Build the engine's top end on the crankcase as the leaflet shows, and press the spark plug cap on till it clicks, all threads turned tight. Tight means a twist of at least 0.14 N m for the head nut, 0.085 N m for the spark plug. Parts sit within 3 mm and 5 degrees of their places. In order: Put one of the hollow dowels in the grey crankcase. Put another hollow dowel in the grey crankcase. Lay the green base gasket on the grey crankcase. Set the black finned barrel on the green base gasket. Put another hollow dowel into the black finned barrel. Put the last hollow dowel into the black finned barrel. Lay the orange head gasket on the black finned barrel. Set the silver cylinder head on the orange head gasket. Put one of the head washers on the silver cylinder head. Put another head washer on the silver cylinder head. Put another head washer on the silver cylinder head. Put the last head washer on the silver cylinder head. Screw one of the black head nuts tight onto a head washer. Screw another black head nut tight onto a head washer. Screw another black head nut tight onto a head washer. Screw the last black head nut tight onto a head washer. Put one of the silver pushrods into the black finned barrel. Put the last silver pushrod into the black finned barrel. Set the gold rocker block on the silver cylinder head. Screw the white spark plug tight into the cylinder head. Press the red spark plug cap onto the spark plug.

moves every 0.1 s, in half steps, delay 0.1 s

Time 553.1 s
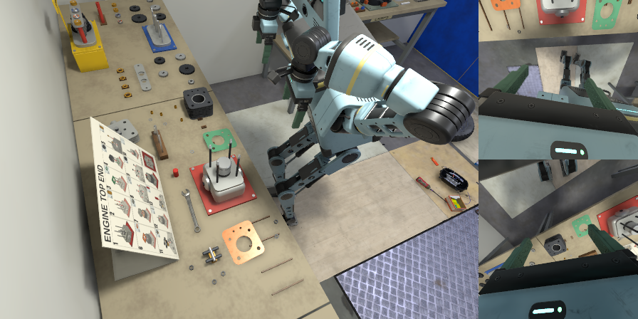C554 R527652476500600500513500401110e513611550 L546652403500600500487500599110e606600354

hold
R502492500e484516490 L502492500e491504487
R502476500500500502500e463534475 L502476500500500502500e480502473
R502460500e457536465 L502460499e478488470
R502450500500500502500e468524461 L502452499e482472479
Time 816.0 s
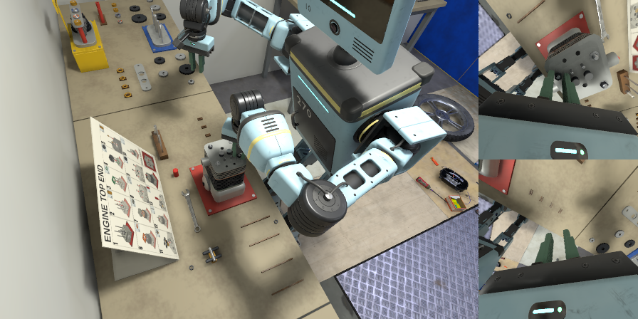C554 R471668466500600500407500537021e495637534 L511684384500600500401500512017e547634316

L500500500502382500500
L500498500502380500500
L500500500500380498500e504480501
L500500500500380498500
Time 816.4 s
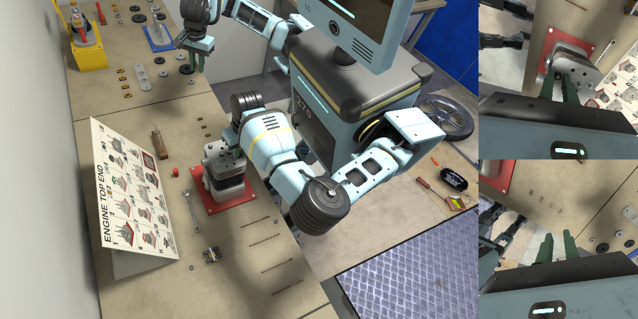C554 R471668466500600500407500537021e495637534 L511684384500600500428500431017e547631316

L500500500500380500500
L500502500500380500500
L500498500500382500500
L500498500500382500500e503478503
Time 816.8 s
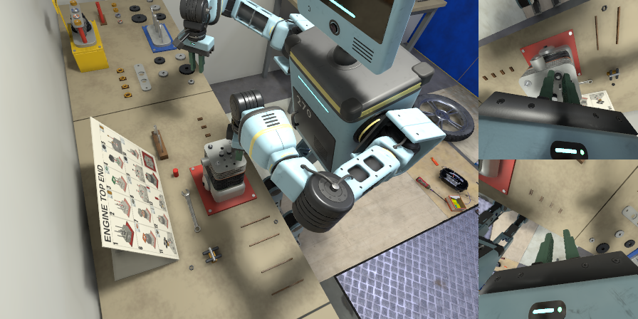C554 R471668466500600500407500537021e495637534 L511684384500600500497500400017e547629316

L500500500500380500500
L500500500502380500500
L500500500502380500500
L500500500500382498500e505474505
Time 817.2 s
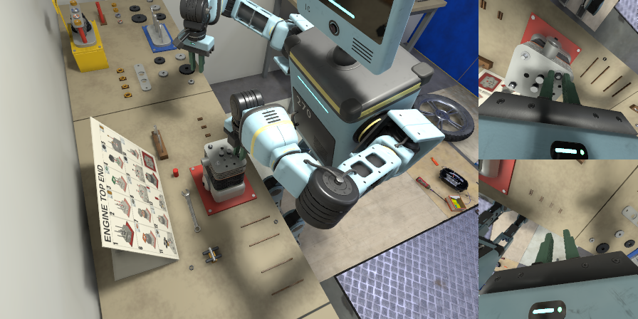C554 R471668466500600500407500537021e495637534 L511684384499600500583501444017e549624317

L500500500500392498483
L500500502500432500500
L500500500500474500500
hold
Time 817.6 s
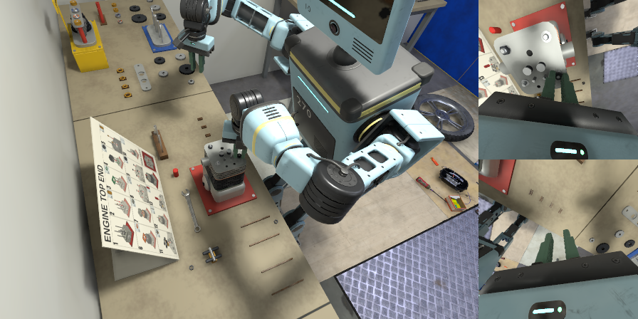C554 R471668466500600500407500537021e495637534 L511684384500600500600500492013e549620318

L500500500500506500500
L500500500500540500500
L500500500500578500500
L500500500500602500500
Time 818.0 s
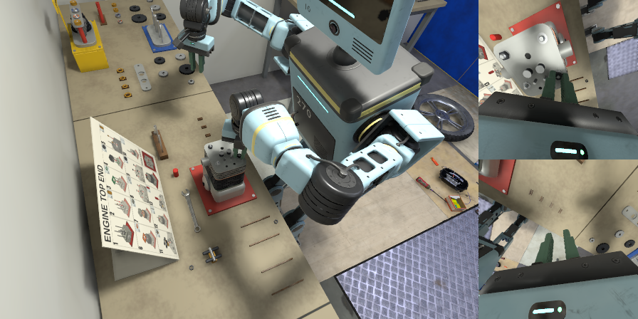C554 R471668466500600500407500537021e495637534 L511684384500600500593500465012e549622317

L500500500500614502500
L500500500500620502500
L500500500500618500500e499514496
L500500500500618500500
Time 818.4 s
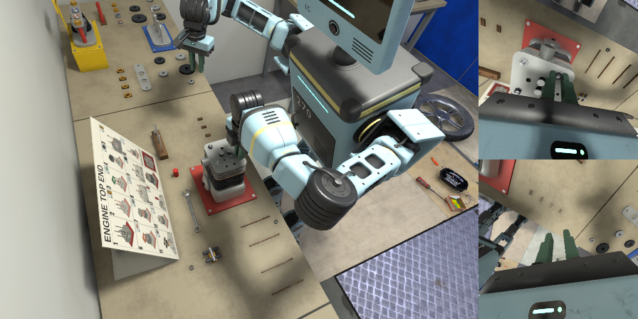C554 R471668466500600500407500537021e495637535 L511684384500600500534500406012e548626316

L500500500500620502500
L500502500500620502500
L500502500500620500500
L500502500500620500500
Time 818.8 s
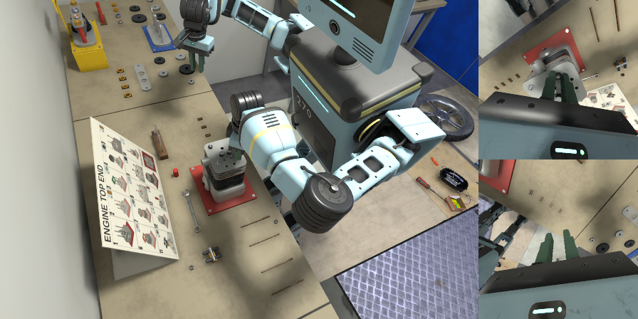C554 R471668466500600500407500537021e495637535 L511684384500600500449500414012e547630316

L500502498500620500500e498510500
L500502498500618502500
L500502498500618502500
L500502498498620500500
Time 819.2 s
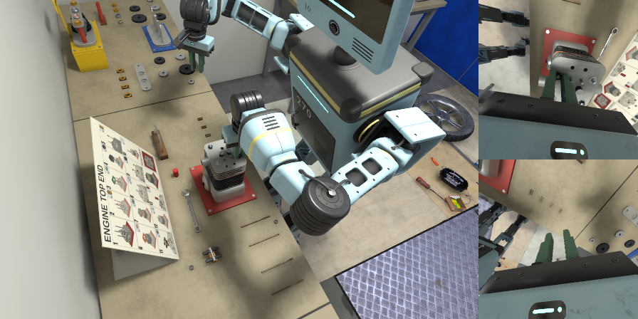C554 R471668466500600500407500537021e495637534 L511684384499600501401499486012e547633316

L500502498498620500500
L500502498500620502500e500506500
L499502498500620502500
L499502498498620501500
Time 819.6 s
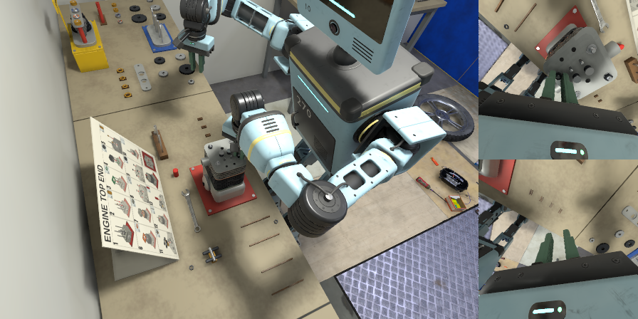C554 R471668466500600500407500537021e495637535 L511684384500600501427499568012e547636316

L499502498498620500500
L498502500500618500500
L498502500500618502500
L498502500500618502500
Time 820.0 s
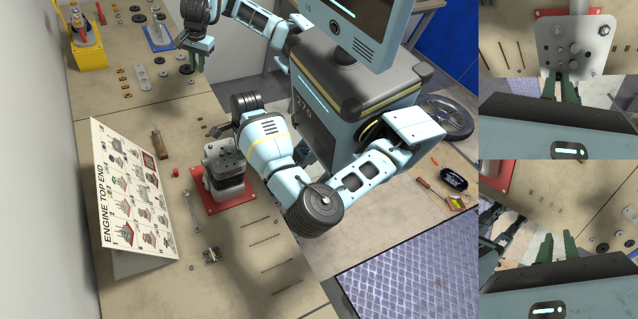C554 R471668466500600500407500537021e495637534 L511684384500600500506500600012e546639316

L498502500500610502500
L498502500500570500500
hold
hold
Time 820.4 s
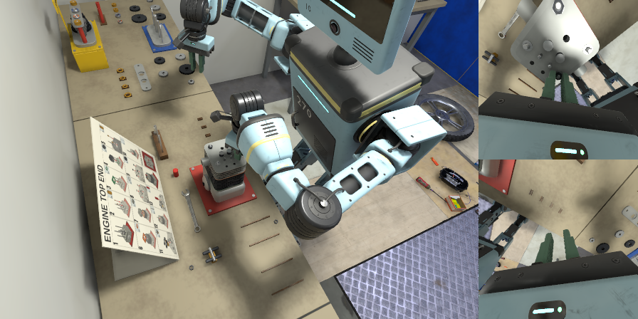C554 R471668466500600500407500537021e495637534 L511684384500600500556500583012e546641316

hold
L498502500500500502510
L498502500500500502505
hold
hold
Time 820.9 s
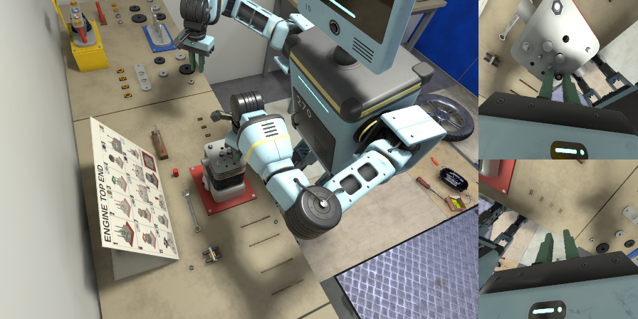C554 R471668466500600500407500537021e495637534 L511685384499600500556500583017e546641316

L502498500500478500500e500490500
L502498500500440498500
L502500500500410498500
L500500500500392500500
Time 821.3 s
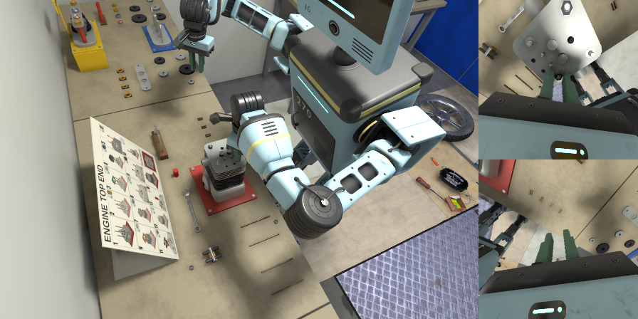C554 R471668466500600500407500537021e495637534 L511684384500600500530500595017e546639316

L500500500500382500500e502488500
L500500500500380500500
L500500500502380500500
L500502500502380499500e502488500
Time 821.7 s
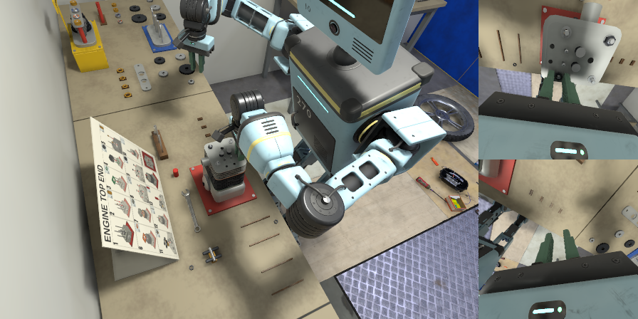C554 R471668466500600500407500537021e495637534 L511684384499600500447500585017e546637316

L500500500500380498500
L500498500500380500500
L500500500500380500500
L500500500500380500500e505482497
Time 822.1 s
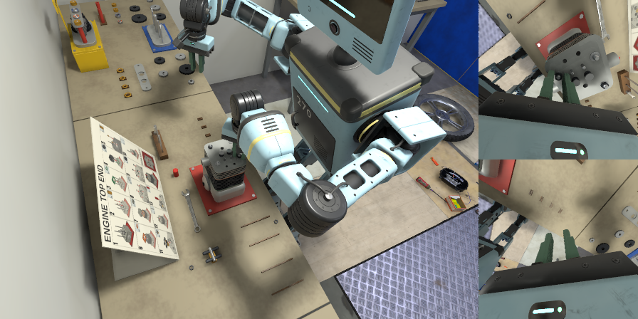C554 R471668466500600500407500537021e495637534 L511684384500600500401500512017e547634316

L500500500502380500500
L500498500502380500500
L500502500500380498500
L500500500500382498500e501482502
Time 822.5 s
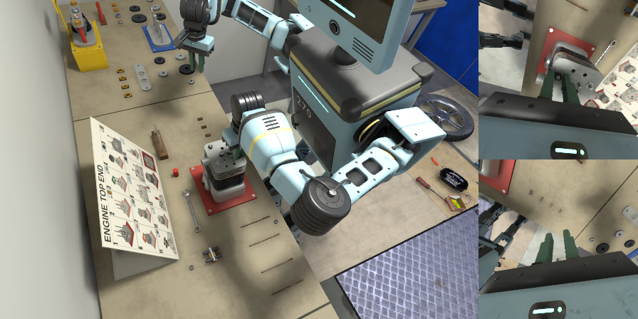C554 R471668466500600500407500537021e495637534 L511685384500600500428500430017e547631316

L500500500500382500500
L500500500500380500500
L500498500500380500500
L500500500500380500500e503480503
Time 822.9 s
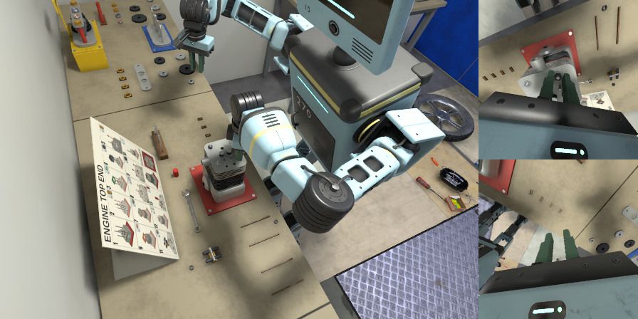C554 R471668466500600500407500537021e495637534 L511685384500600500497500400017e548628316

L500500500500380500500
L500500500500380500500
L500500502502382499500
L500500502502382500500e505476505
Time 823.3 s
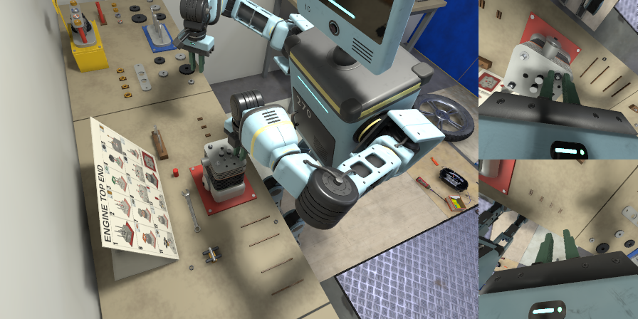C554 R471668466500600500407500537021e495637534 L511685384500600500583500444017e548624317

L500500500500408500483
L500498500500456500500
hold
hold
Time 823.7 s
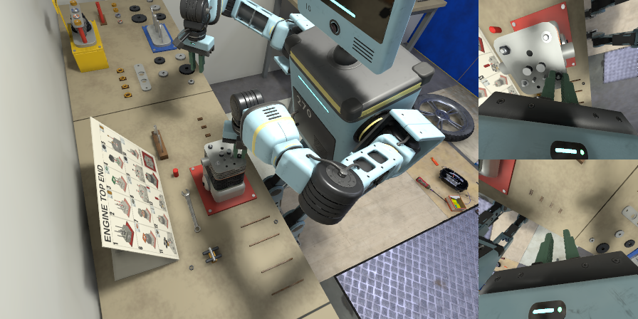C554 R471668466500600500407500537021e495637535 L511684384499600500600500493013e549621318

L500502500500522500500
L500502500500558500500
L500502500500590500500
L500502500500610500500
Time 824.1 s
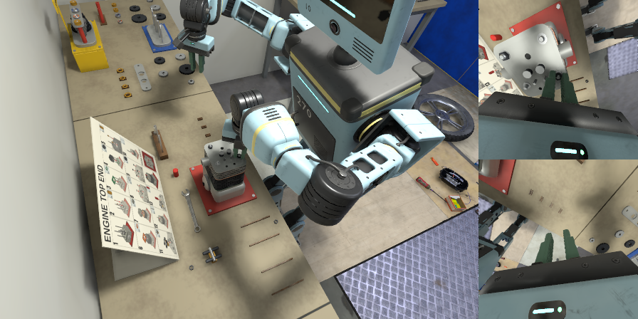C554 R471668466500600500407500537021e495637535 L511684384500600500594500465012e549623317

L500502500498618500500
L500502500498620500500e497514497
L500502500500620500500
L500502500500620500500
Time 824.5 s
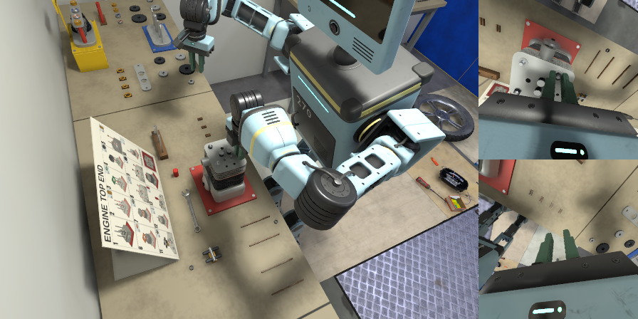C554 R471668466500600500407500537021e495637534 L511684384500600500534500406012e548627316

L500502500500620502500
L500502500500620502500
L500502500500620500500e499514498
L500502500500618500500
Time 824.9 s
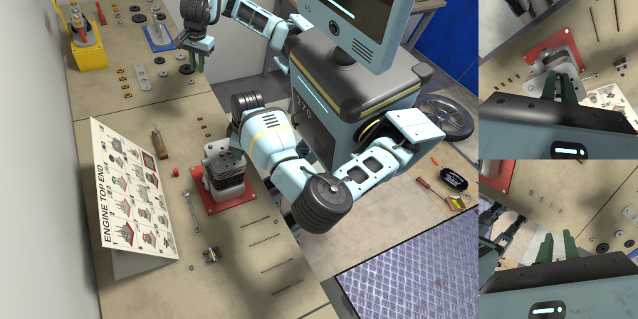C554 R471668466500600500407500537021e495637534 L511684384499600500448499414012e547631316

L500502500500618500500
L500502500500620500500
L500502500500620500500
L500502500500620502500e500508500
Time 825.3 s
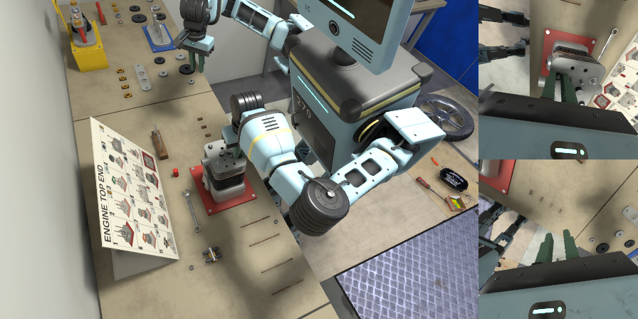C554 R471668466500600500407500537021e495637534 L511684384500600500401500486012e547635316

L500502500500620502500
L500502500500620500500
L500502500500620500500
L500502500500620502500
